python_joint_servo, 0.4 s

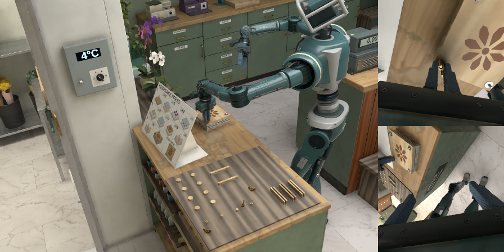R joints 92 34 -95 74 -54 74 -159, 526 -93 1069, -16 55 -82, 19 -80 -57, 110. L joints 75 54 -86 82 83 -80 -165, 510 346 933, 0 -1 -100, -23 -97 1, 12. Torso joints 471. Base. Camera -494 1814 2034, 51 -67 -54, -82 -56 -9
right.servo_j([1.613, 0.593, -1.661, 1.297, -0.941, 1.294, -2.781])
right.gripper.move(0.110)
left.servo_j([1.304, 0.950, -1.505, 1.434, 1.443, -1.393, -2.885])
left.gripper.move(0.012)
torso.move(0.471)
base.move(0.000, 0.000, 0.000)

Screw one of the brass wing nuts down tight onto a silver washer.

left.servo_j([1.298, 0.950, -1.496, 1.434, 1.439, -1.396, -2.776])
left.gripper.move(0.043)
